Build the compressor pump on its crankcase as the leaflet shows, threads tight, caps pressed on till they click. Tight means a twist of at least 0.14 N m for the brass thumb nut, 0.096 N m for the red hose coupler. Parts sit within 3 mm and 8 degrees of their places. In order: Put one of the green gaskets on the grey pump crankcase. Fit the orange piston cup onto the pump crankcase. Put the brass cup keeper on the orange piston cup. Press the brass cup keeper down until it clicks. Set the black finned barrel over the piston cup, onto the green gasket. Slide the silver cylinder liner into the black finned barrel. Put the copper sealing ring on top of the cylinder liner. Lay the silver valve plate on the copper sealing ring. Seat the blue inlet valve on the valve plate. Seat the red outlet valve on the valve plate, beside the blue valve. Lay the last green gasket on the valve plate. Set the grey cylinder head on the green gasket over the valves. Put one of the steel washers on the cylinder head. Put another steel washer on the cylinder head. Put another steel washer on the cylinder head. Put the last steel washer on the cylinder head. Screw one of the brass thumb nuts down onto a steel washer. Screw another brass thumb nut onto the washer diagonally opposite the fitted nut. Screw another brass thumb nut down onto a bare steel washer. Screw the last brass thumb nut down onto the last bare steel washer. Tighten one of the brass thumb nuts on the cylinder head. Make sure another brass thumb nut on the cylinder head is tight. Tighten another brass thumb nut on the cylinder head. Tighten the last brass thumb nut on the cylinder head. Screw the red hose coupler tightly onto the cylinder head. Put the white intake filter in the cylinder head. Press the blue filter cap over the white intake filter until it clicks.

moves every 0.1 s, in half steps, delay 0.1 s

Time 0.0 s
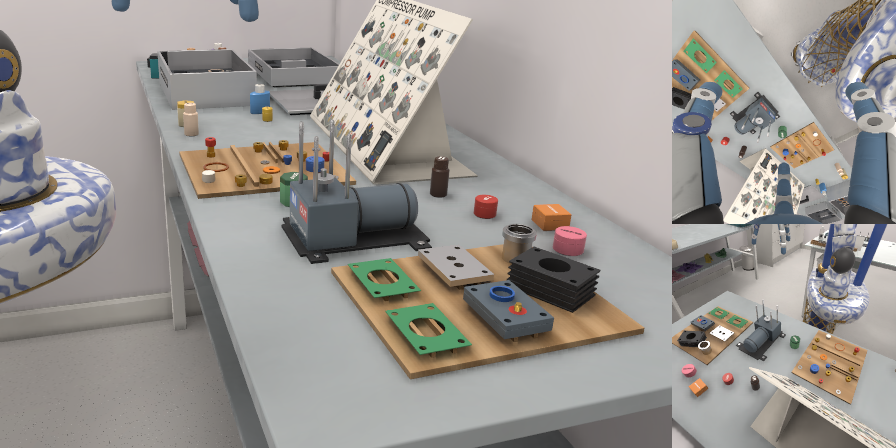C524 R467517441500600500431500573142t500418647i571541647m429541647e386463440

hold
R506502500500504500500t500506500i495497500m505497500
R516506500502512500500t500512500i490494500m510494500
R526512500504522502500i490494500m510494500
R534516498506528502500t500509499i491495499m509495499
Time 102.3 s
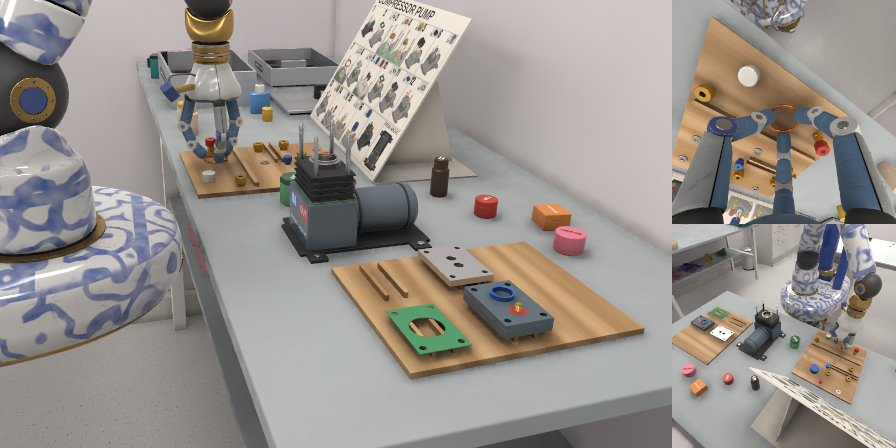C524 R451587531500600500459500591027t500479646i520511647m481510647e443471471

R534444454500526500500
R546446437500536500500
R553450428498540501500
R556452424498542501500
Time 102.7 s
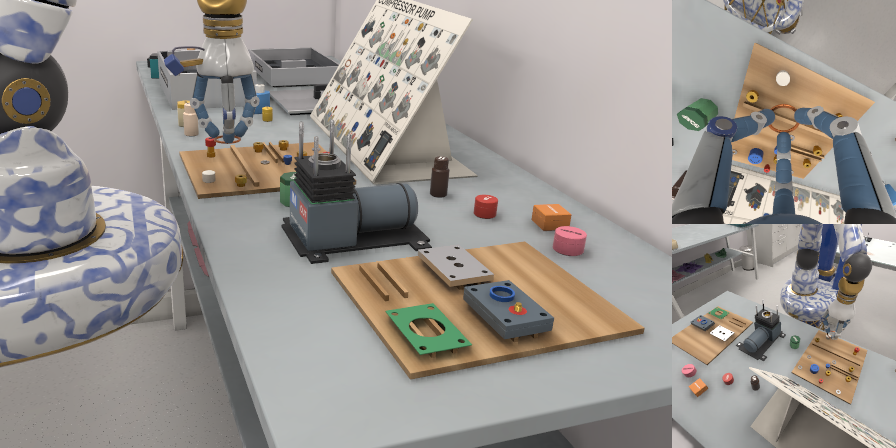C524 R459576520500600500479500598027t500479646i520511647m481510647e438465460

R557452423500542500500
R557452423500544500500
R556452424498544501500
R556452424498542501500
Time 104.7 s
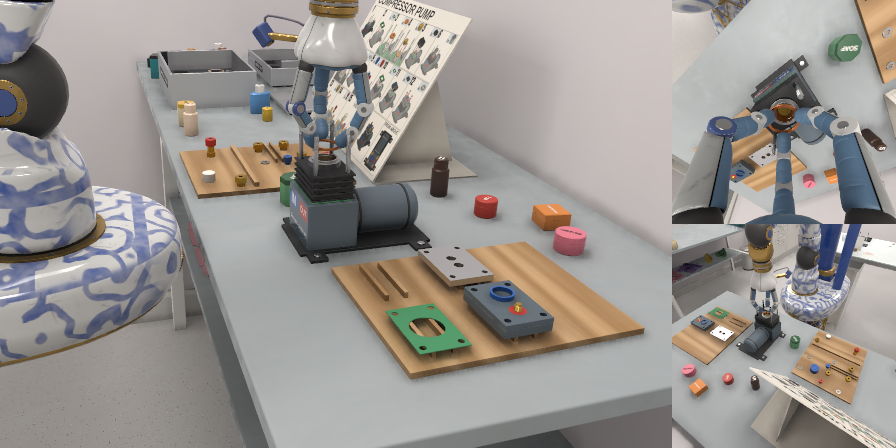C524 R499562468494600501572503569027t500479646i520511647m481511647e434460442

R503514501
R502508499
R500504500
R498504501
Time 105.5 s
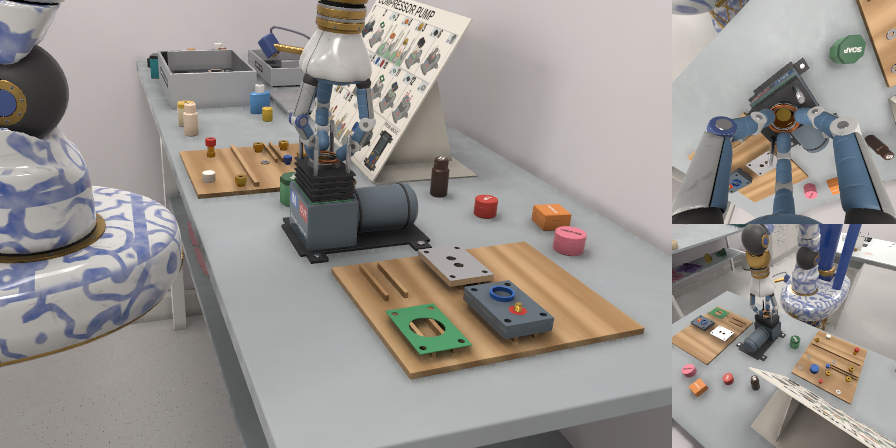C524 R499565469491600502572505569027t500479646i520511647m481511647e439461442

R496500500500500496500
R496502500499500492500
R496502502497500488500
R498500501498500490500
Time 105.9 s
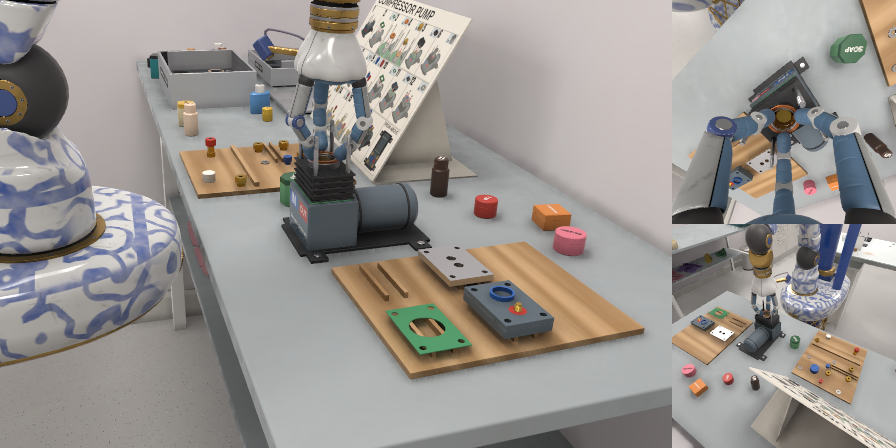C524 R498565469496600501573502569027t500479646i519511647m481511647e436461442

R500500500498500495500
hold
hold
R500500500
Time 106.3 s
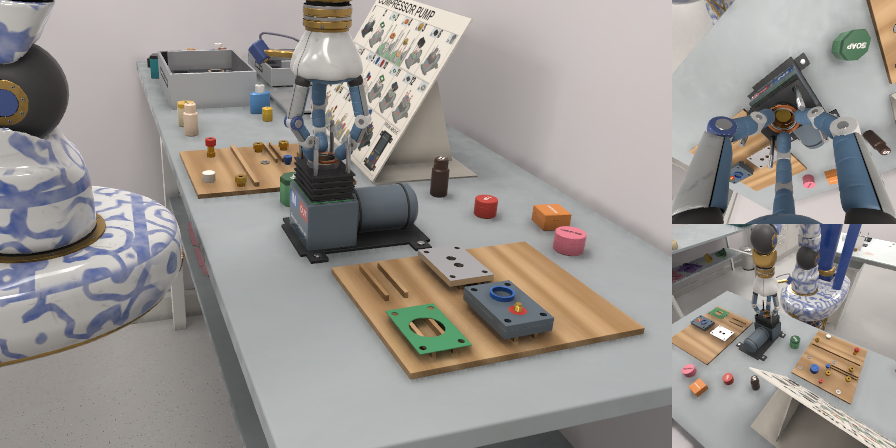C524 R498566469500600499572501569027t500479646i519511647m481511647e434460442

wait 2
Rt500506497i490494495m510494495
Rt500493500i503501499m497502499
Rt500479500i517509500m483510499
Rt500475500i521513500m478513499
Rt500480500i519512500m480512500
Ri510506500
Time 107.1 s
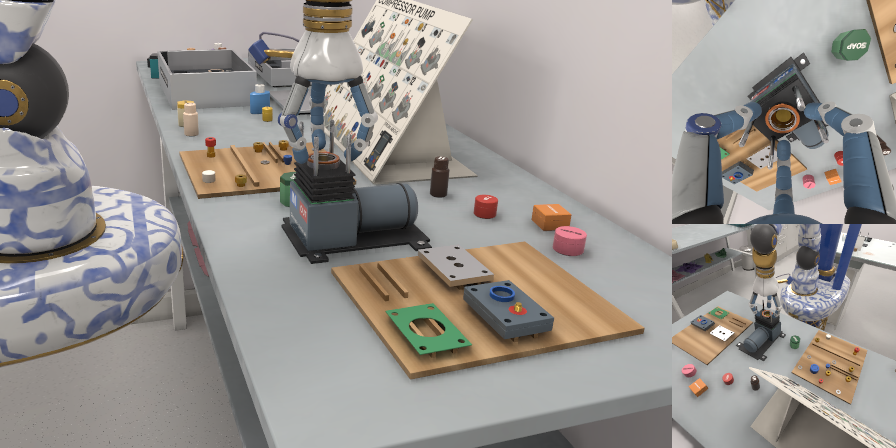C524 R498566469500600499572501569064t500459647i534519647m466519646e434460442

Rt500497500m496503500
Rm499501500
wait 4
R500488500
R500468500
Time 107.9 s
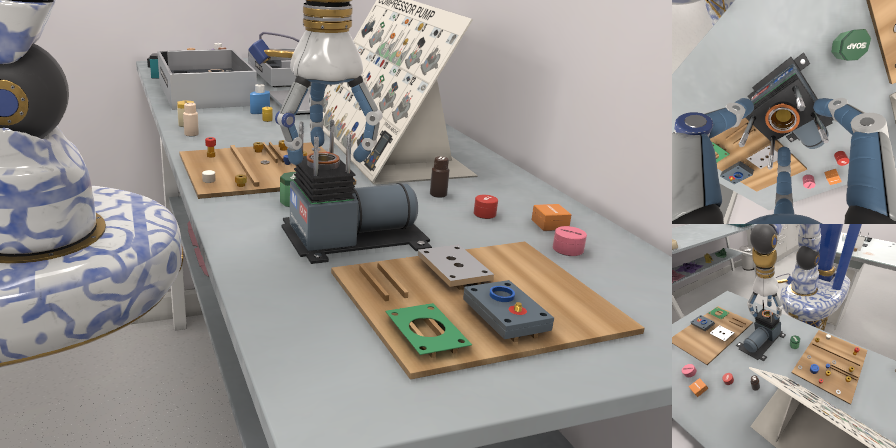C524 R498566469500600499572501569078t500453646i540523647m460524646e434460442

R504448494500506500500
R509434487500514500500
R520442476500538500500
R528466465500572500500
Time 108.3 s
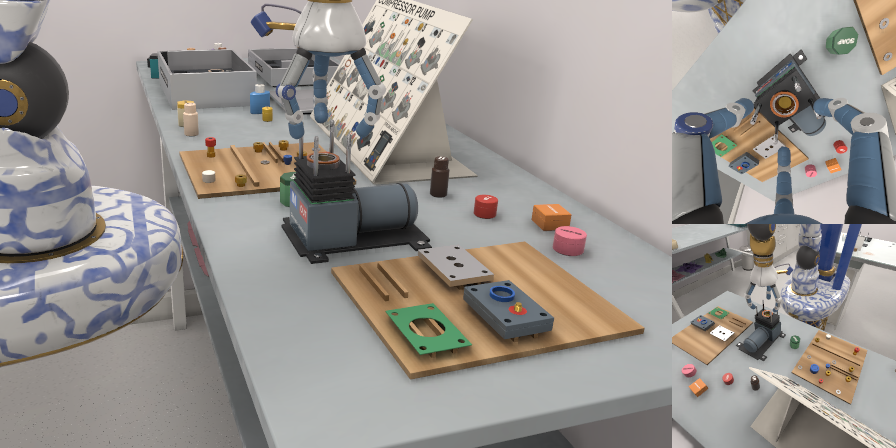C524 R499555468500600500576500565078t500453646i540523647m460524646e430459441

R536488457500594500500
R539498451501600502500
R541504451500600500500
R542510457500600500500
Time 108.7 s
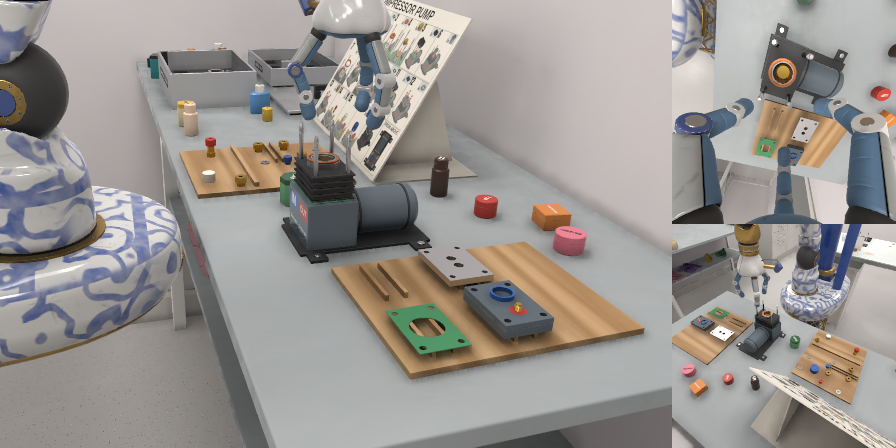C524 R507551459499600500600501506078t500453646i540523647m460524646e433460440

R546518461500592500500
R558532463499580498500
R567550468499570498500
R570566479499558498500
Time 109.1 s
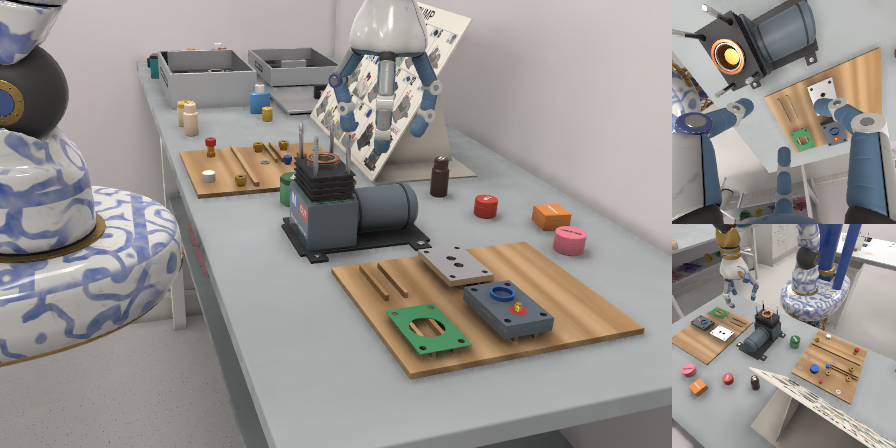C524 R516554451499600500584501445078t500453646i540523647m460524646e443463440

R569572488499550498500
R566568490499546498500
R554558493501538497500
R540544495501528497500
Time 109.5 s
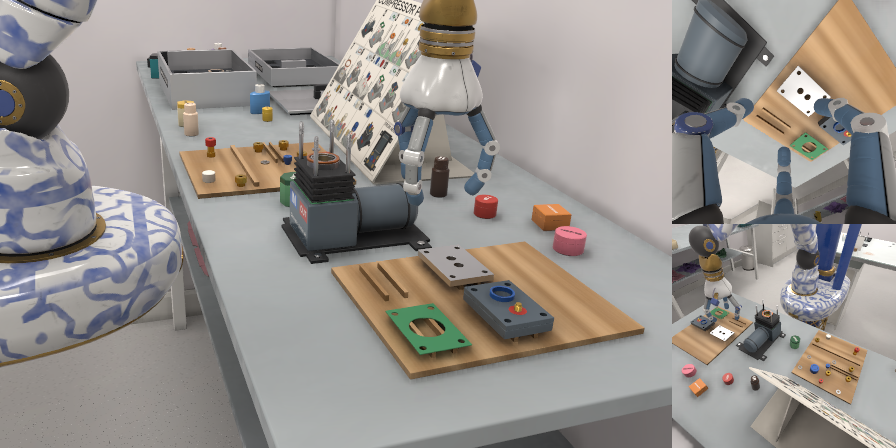C524 R533570446498600500548501412078t500453646i540523647m460524646e461472443

R523526498499516498500
R509510500
hold
hold
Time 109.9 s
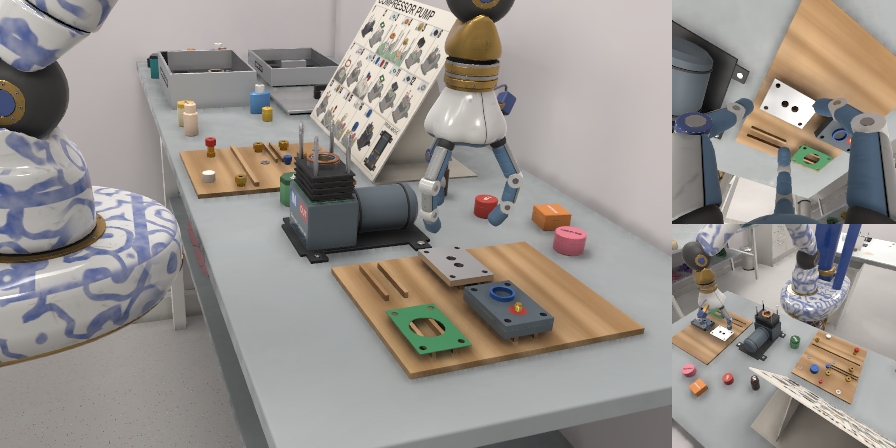C524 R539577446499600500535500406078t500453646i540523647m460524646e467476444

hold
R500518500
R500538500501500497500
R502548499
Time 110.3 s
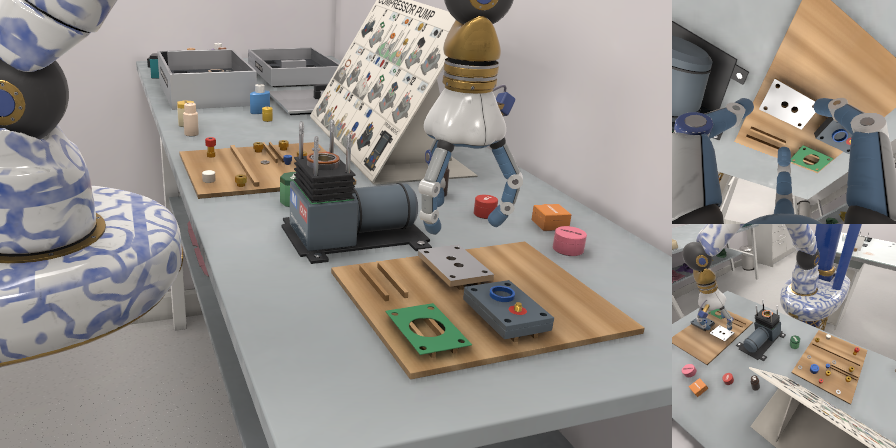C524 R539577446499600500535500407078t500453646i540523647m460524646e467477444

R499550498
R500546500
R500538500
R500522500
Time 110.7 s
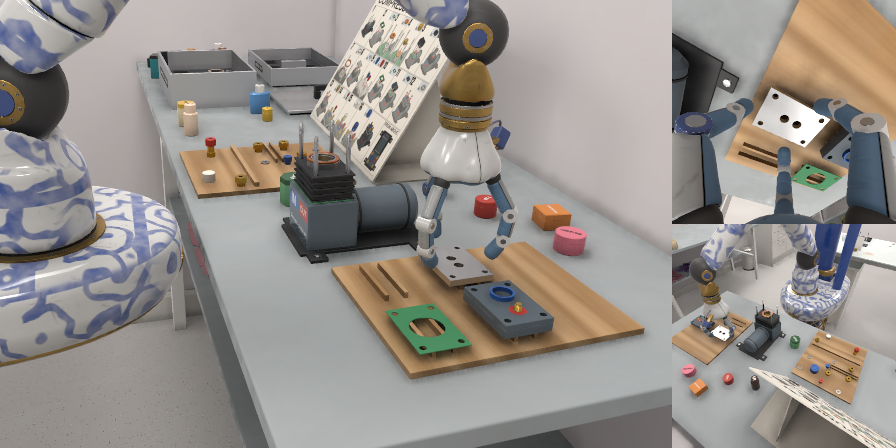C524 R539588445500600500535500406078t500453646i540523647m460524646e471480445

hold
hold
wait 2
Rt500503500i498499500m502498500
Rt500508500i493496500m507496500
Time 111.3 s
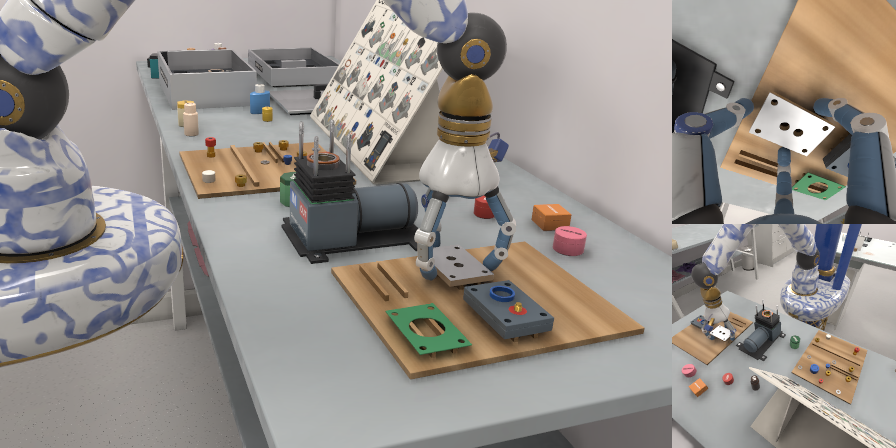C524 R539592445500600500535500406078t500453646i540523647m460524646e473481445

Rt500512500i490494500m510494500
Rt500512500i489494500m510494500
Ri499500500m501500500
Rt500504499i493496498m507496499
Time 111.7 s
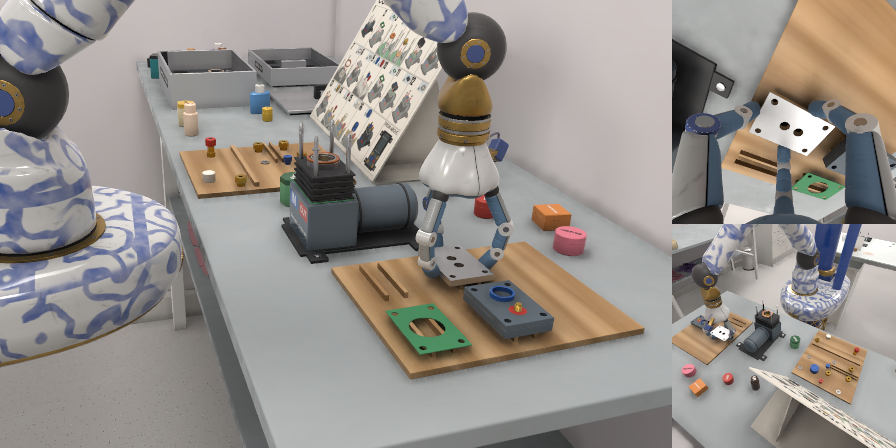C524 R539592445500600500535500406064t500461647i535520647m465520647e473481445

Rt500508497i486492495m514492496
Rt500510496i480489493m520489494
Ri481491494m519491494
hold
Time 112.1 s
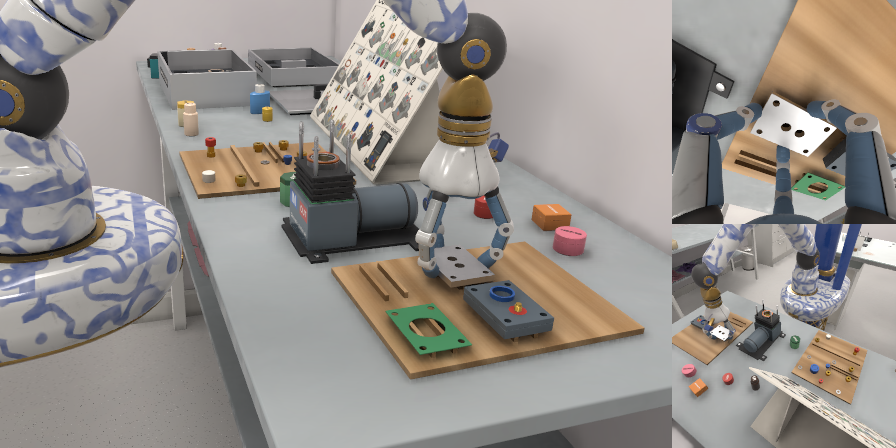C524 R539592445500600500535500406060t500464646i534518646m465519647e473481445

Ri482493495
Rm519493495
hold
R500494500
R500476500
R496454502
R483430506
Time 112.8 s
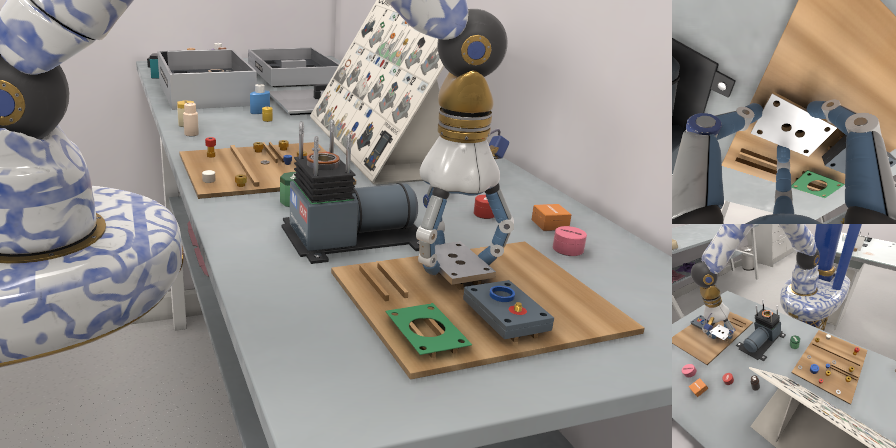C524 R539589445500600500535500406060t500465646i534518646m466519646e472480445

R467414510i481494495
R453410517
R446412520m519494495
R439414521
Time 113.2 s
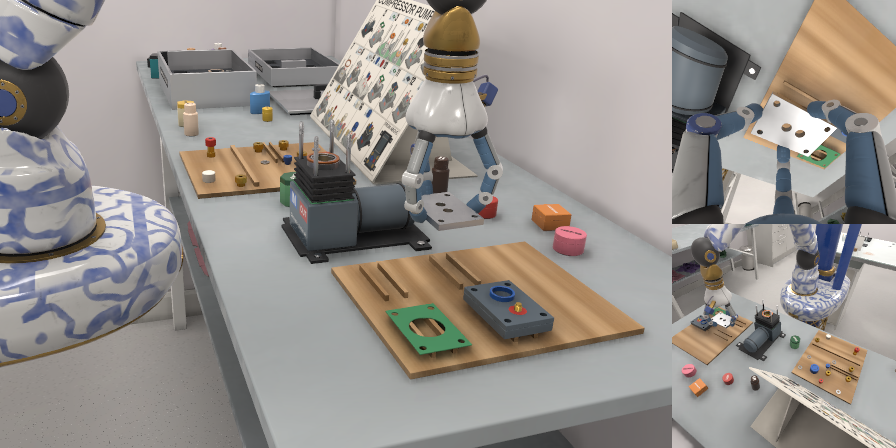C524 R532572448501600500535500406060t500465646i534519646m465519647e460471445

R434416524501502502500
R425430528
R416448532499502503500
R410470534t500508498i480494494m519494494
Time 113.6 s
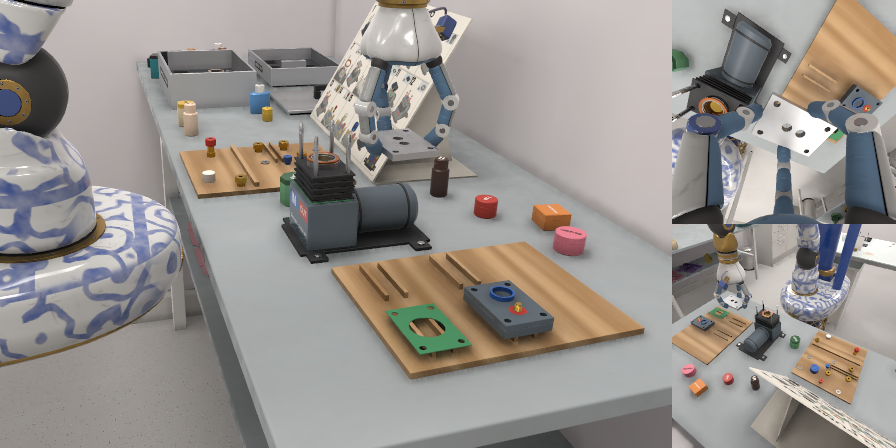C524 R518555453501600501535500406060t500465646i534519646m466520647e441462443

R414488533
R432498524
R451500518
R476500511
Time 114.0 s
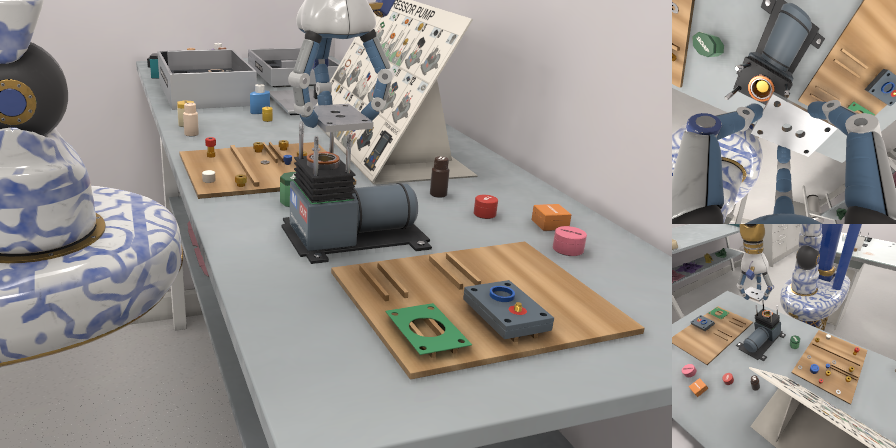C524 R500551459501600500534500406060t500465646i534519646m465520646e426459439

R493500503500502500500
hold
hold
R502504514t500507498m520494494
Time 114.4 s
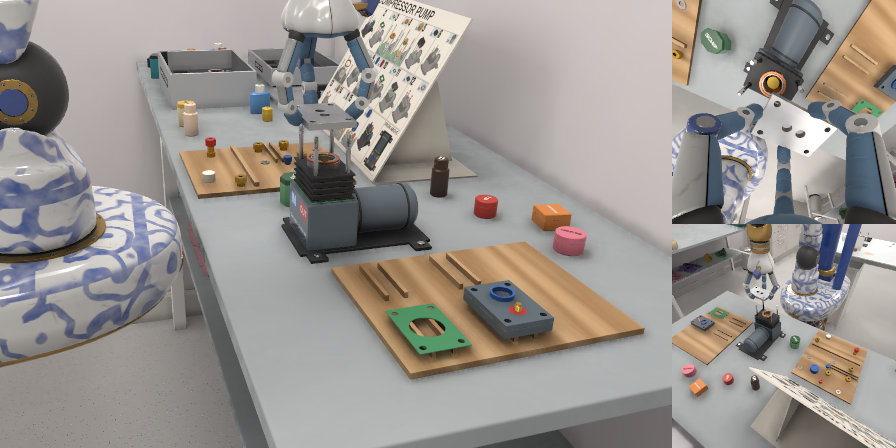C524 R497551460501600500533500406060t500465646i534519646m465520646e423458438

R502508530
R502510539498498501500
R501512541i481495495m520495495
R501510537
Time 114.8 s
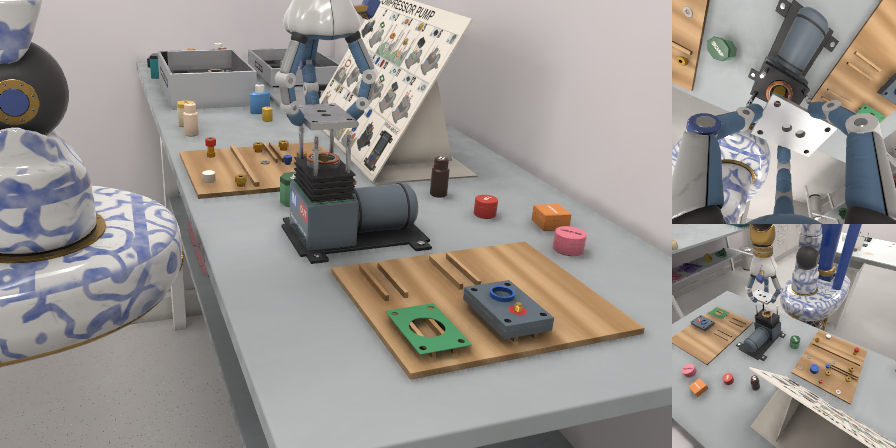C524 R497552466500600499534499406060t500465646i534519646m465520646e426459440

R502506528500500500500
R500504515
Rt500506499i480495495
hold
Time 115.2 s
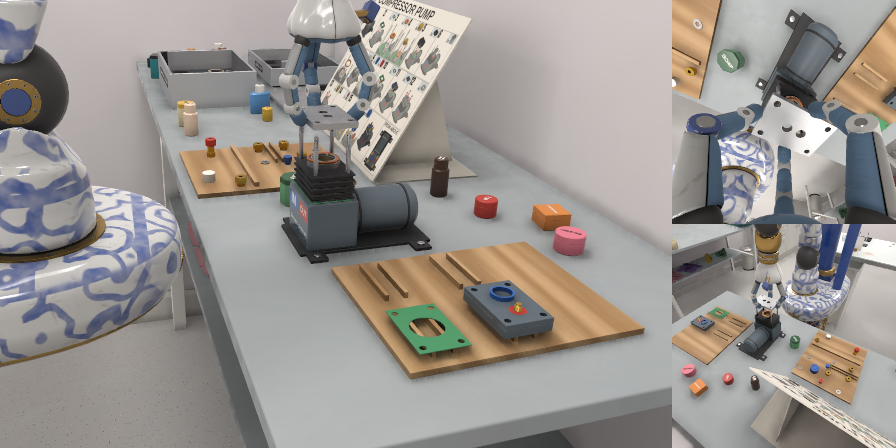C524 R497554472500600499534499406060t500465646i534520646m466520646e428459442

hold
R499500498m520495494
R499506498
R502508499
R502508499
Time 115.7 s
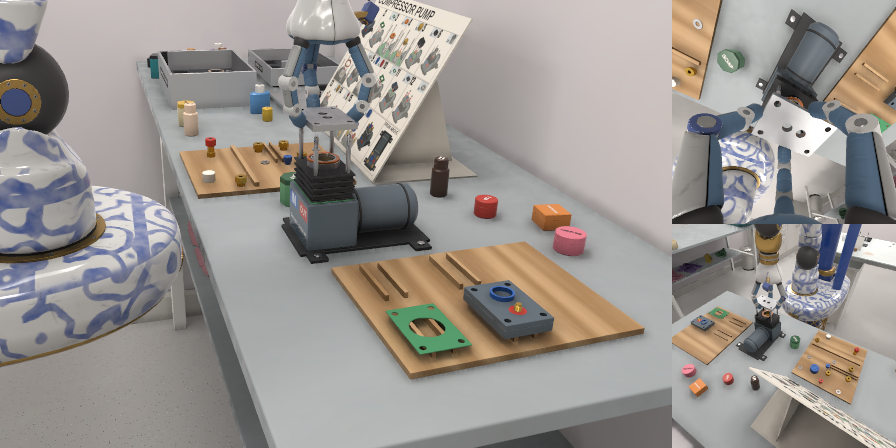C524 R497555472500600499534499406060t500465646i534520647m466520646e429459442

R500508500497502499500i480496494
R500508500
R500508500500500500500t500505498
R499508498t500505499
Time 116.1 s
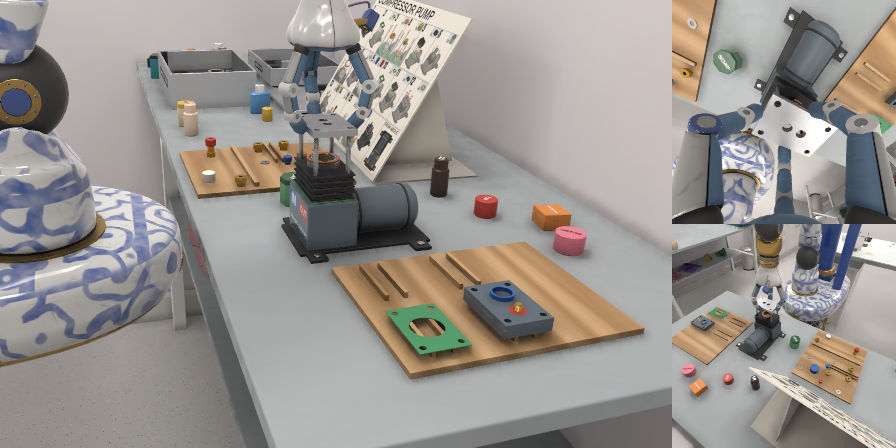C524 R497557472501600498533498406060t500465646i534520647m466521646e429459443

R499506498
hold
R500500500
hold
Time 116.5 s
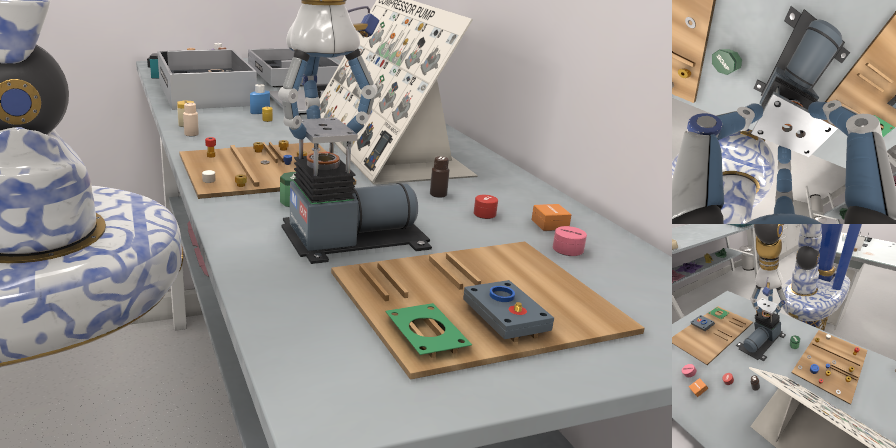C524 R497558472501600498533498406060t500465646i534520646m466521646e430460443

hold
R500514500i479496495
R500528500
R500528500
R500524500
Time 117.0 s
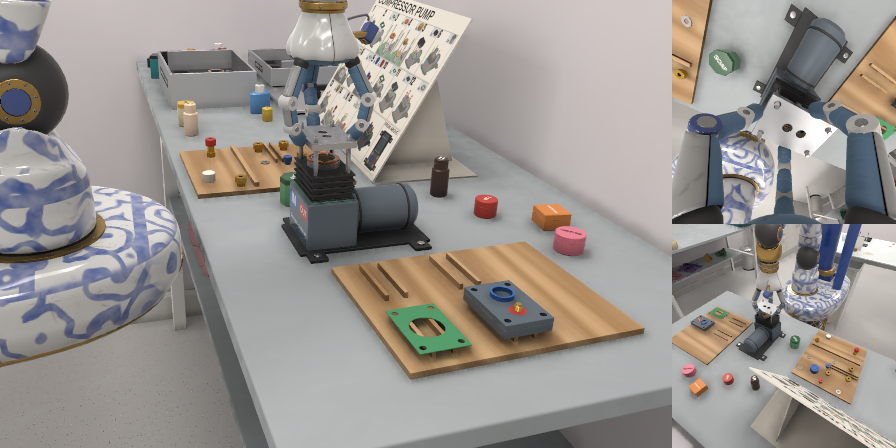C524 R497562472500600498533498406060t500465646i534521646m466521646e431460444

R499520498
R500516500
R502508499
hold
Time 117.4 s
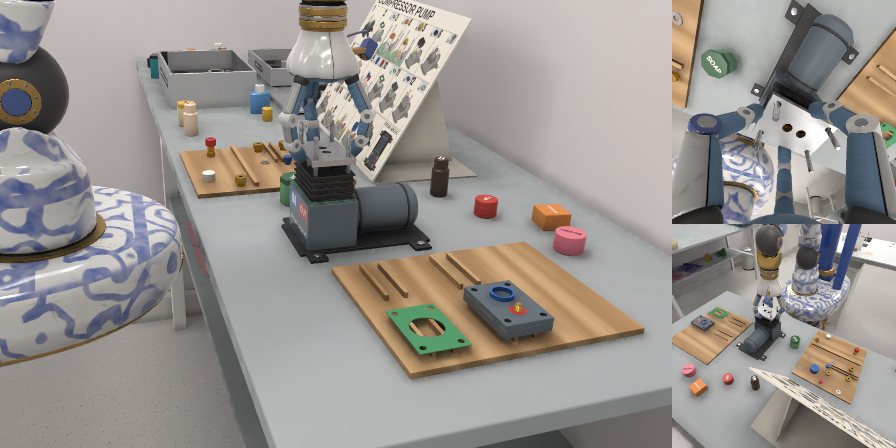C524 R497566472500600498533498406060t500465646i534521646m466521646e434460445

Rm521495495
Rt500504499
Rt500503499i485495496m515495496
Rt500501500i495499499m505499499
R500500500t500499500i500501500m499500500
Rt500499500i501501500m499501500
Rt500498500i501501500m499501500
Rt500498500i502502500m499501500
Rt500493500i504503500m496503500
Rt500493500i505503500m495503500
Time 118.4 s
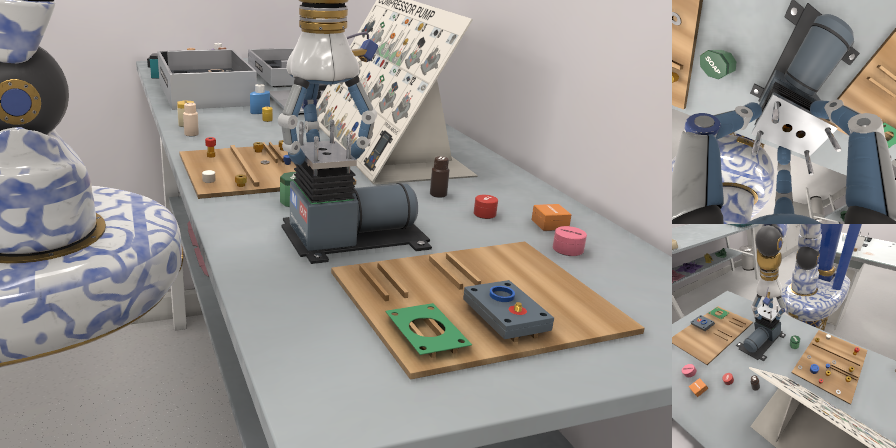C524 R497567472501600498533498406066t500462646i536522647m463522646e434460445

Ri503501500m497502500
Rt500497500i500499500m500500501
Ri499499500m502499500
hold
R500496500m501499500
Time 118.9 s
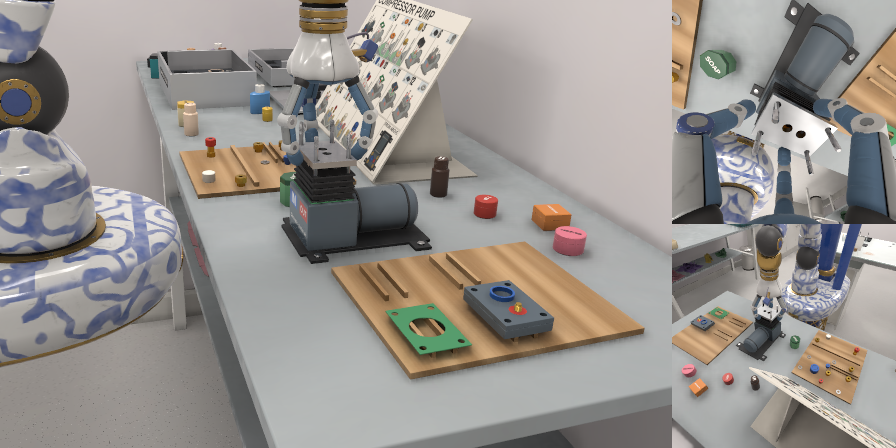C524 R497567472501600498533498406075t500456646i539523647m460523647e434460445

R500484500
R499472498
R499458498
R500450500
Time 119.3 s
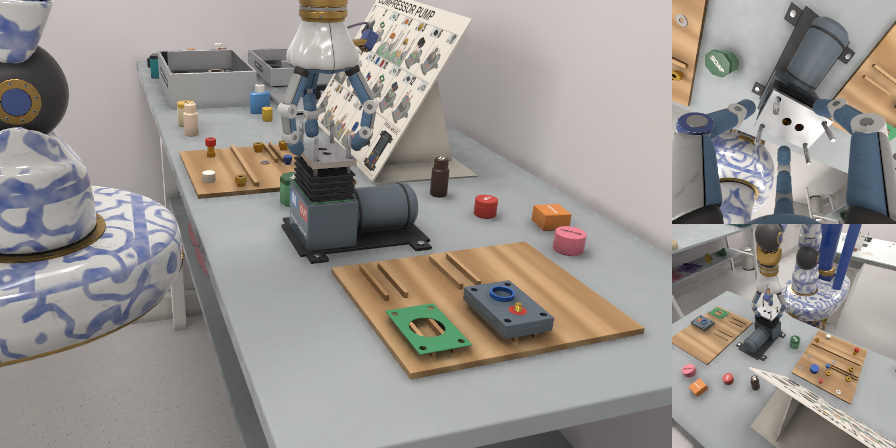C524 R497562472501600498533498406074t500455646i539523647m461523647e432460444

R500458500
R500470500
R500484500
hold
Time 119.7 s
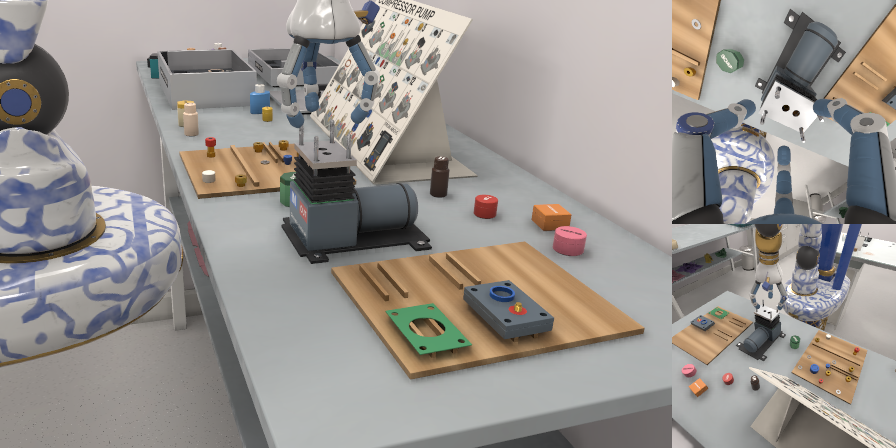C524 R497554472501600498533498406074t500455646i539523647m461523647e428459442

hold
R497490512500480500500t500502501i498498500m502499500
R493480527500458500500t500508501i493496500m507496500
R489474543499438503500t500512500i490494500m510494500
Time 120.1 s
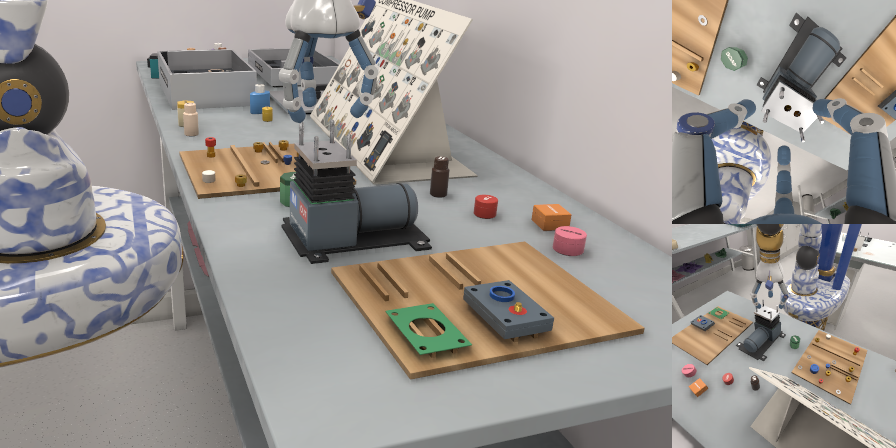C524 R497552474501600498543498410072t500456647i538522647m462522647e428459442

R488476551499422503500t500512500i490494500m510494500
R487492559501410502500t500513500i490494500m511494500
R483512560501406502500t500511500i489494500m511494500
R484526562500406500500t500502499i497498499m503498499
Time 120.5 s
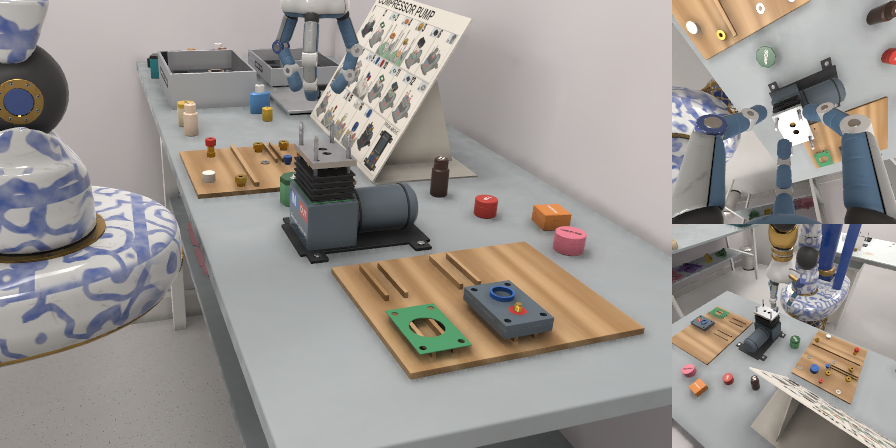C524 R493549486500600498588499452045t500471647i527516647m473516647e428459444

R484534562500404500500t500507498i491495497m509495497
R484538562501404502500t500502500i497498500m503498500
R486538561501404502500t500504499i496498499m504497499
R486536561501404502500t500506498i492495497m508495497
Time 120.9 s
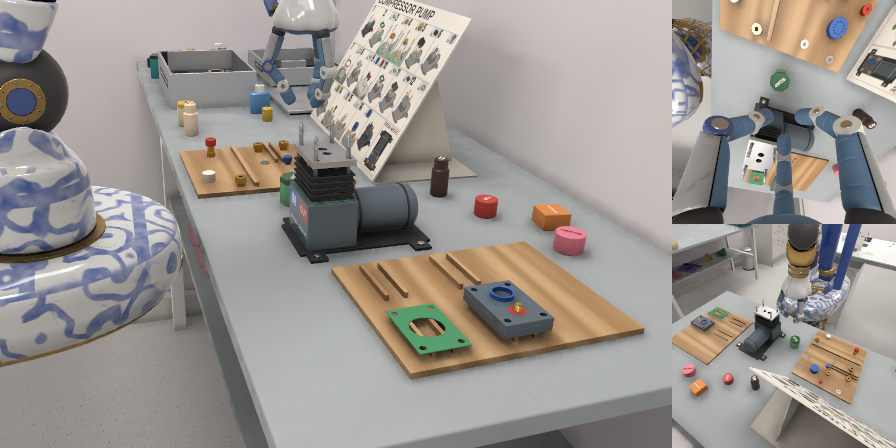C524 R490557499500600499597500524029t500478646i520511646m481511646e433461449

R484536562501404502500t500499500i501500500m500500501
R484538562500404500500t500503500i496498499m505498499
R486538561502406499500t500497502i504502503m496502503
R484536562503406501500t500502500i497499500m503498499
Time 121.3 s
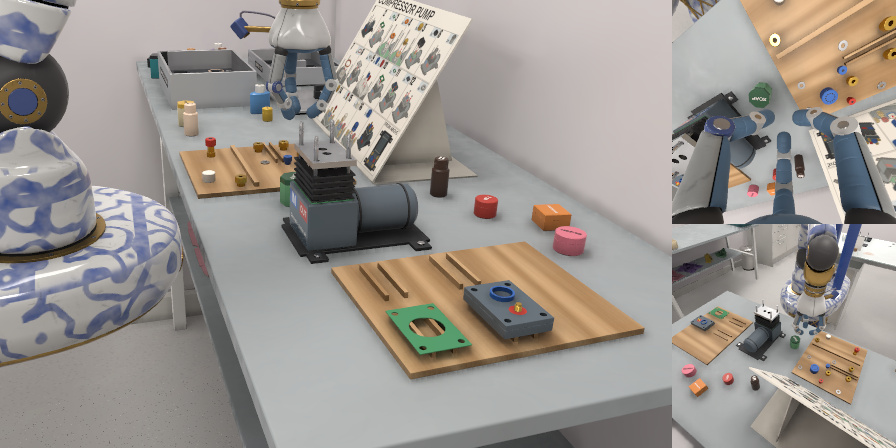C524 R486565513500600499555501583023t500480645i517510645m484509645e441464456

R484536562500404500500t500498501i503502502m496502501
R484536562500404500500
R483536560500406500500t500498501e544532528
R486534557502412499500e543532527
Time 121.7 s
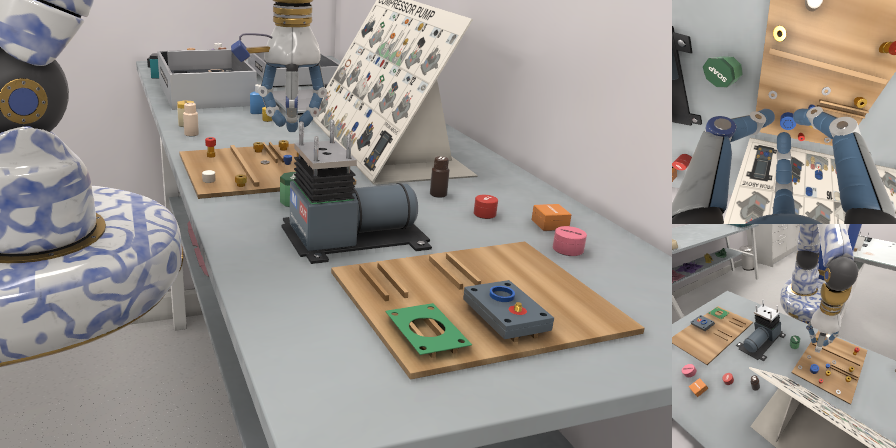C524 R483574527500600499485501599027t500479646i519511646m481511646e449470464

R488532551503420501500e534530526
R491524539502438499500
R495516527502458499500
R495508513500478500500
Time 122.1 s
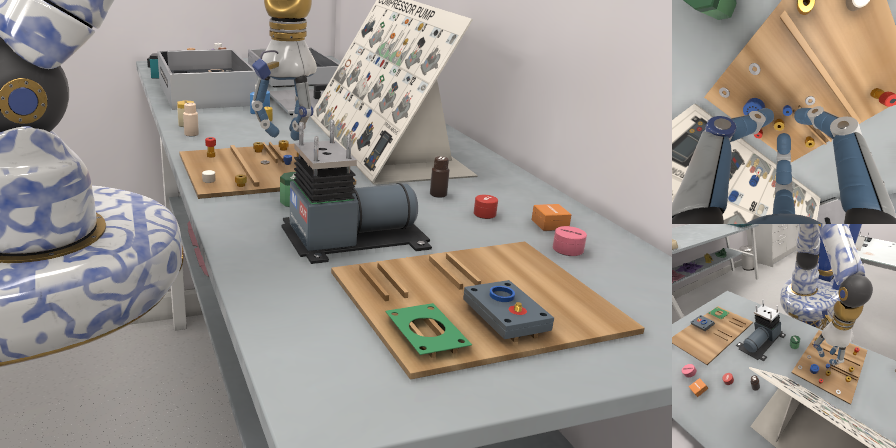C524 R480580537500600500436500577029t500478647i520511647m480511646e457477470

hold
hold
hold
hold
hold
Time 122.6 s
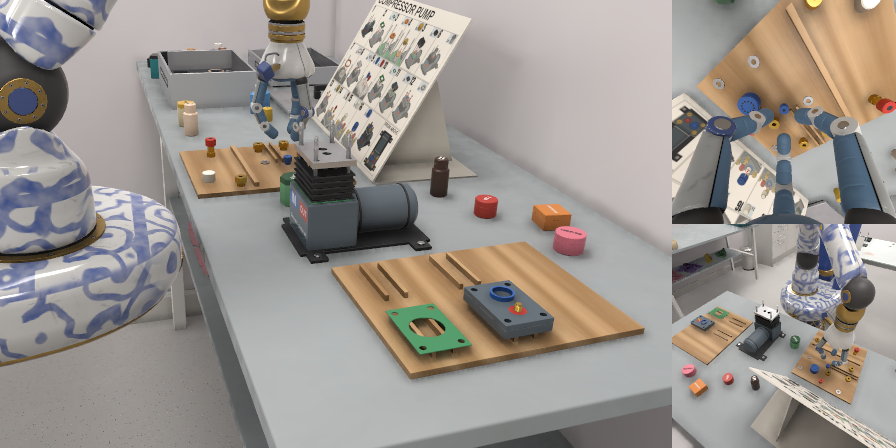C524 R480581538500600500431500572029t500478647i520511647m480511646e458478471

R498510501500494500500
R496522502500490500500
R499532503500492500500
R499538503500494500500
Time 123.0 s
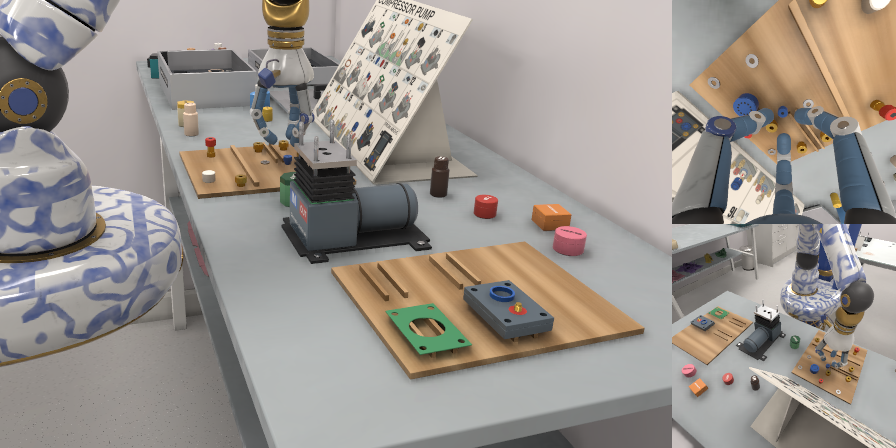C524 R479583539500600500428500570029t500478647i520511647m480511646e458479471

R498538501
R500532500
R500518500
hold
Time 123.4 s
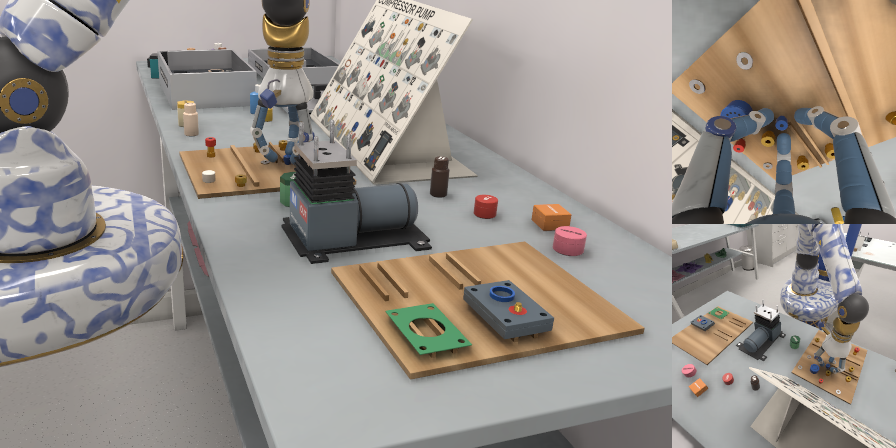C524 R479592539500600499426500568029t500478647i520511647m480511646e461482474

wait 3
Rt500503500i497498500m502499501
Rt500506500i496497500m504498501
Ri495497500m504498500
Rt500506500i495497500m505497500
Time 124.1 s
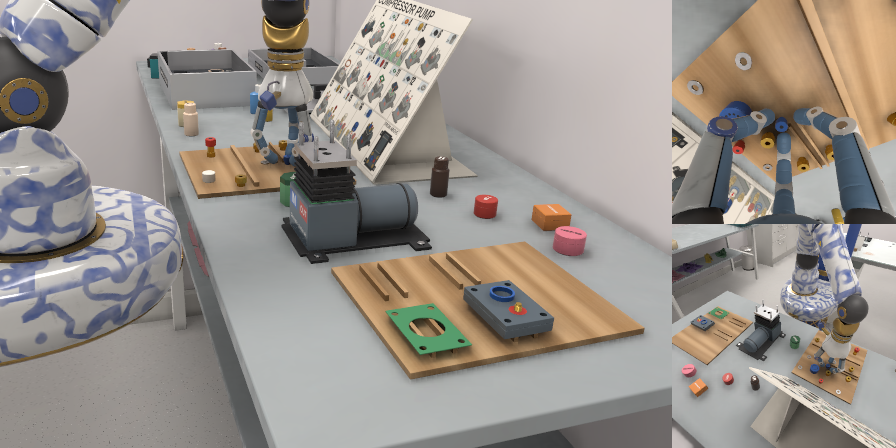C524 R479592539500600500427500568025t500480647i518510647m481511647e461483474

Rt500505500i495497500m505497500
Rt500505500i495497500m505497500
Rt500506500i495497500m505497500
Rt500500499i495497499m501499499
